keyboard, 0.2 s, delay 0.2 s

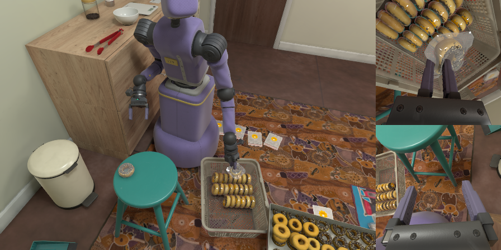R -219 771 828, 1 62 -79, -99 13 9, 68. L 261 1022 730, 21 94 -25, 62 -33 -71, 12. Camera 1252, 2 70 71, 100 -2 0

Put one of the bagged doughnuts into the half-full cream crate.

L> a1 f9 w1 j1 z28
